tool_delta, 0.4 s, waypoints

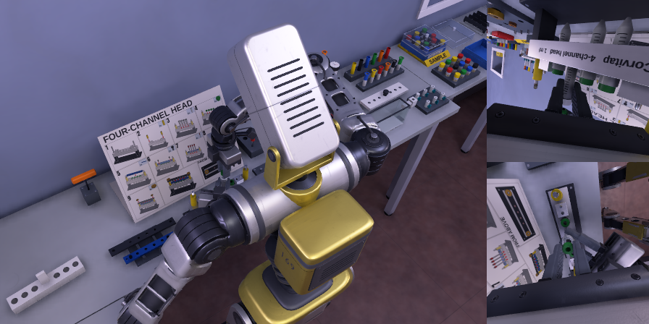R -26 1038 850, 0 100 0, 56 0 -83, 18. L -26 1093 848, 12 26 96, -99 0 12, 14. Base. Camera 1216, 2 76 65, 100 -3 0

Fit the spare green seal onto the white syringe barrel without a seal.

R500500506500500500482 L500500500500500500486 B500500500
